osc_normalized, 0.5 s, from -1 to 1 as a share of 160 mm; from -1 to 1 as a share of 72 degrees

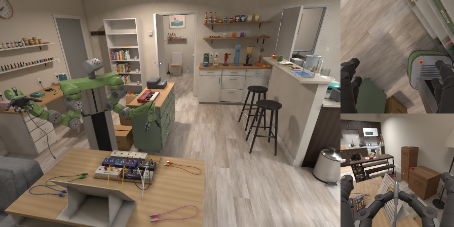R 437 -509 1363, 97 20 -13, 20 -98 1, 126, tips 18 -83 143, 18 82 143, -18 8 145, -18 -14 146. L 363 384 854, 0 0 -100, 0 -100 0, 126, tips 18 74 147, 18 -74 147, -18 -74 147, -18 74 147. Base. Camera 1777 -420 1775, -73 53 -43, 60 80 -4

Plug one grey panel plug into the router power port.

[0.002, 0.000, -0.001, 0.000, 0.000, 0.000, -1.00, 0.000, 0.000, 0.000, 0.000, 0.000, 0.000, 0.000, 0.000, 0.000, 0.000, 0.000, 0.000, 0.000, 0.000, 0.000, 0.000, 0.000, 0.000, -1.00, 0.000, 0.000, 0.000, 0.000, 0.000, 0.000, 0.000, 0.000, 0.000, 0.000, 0.000, 0.000, 0.000, 0.000, 0.000]
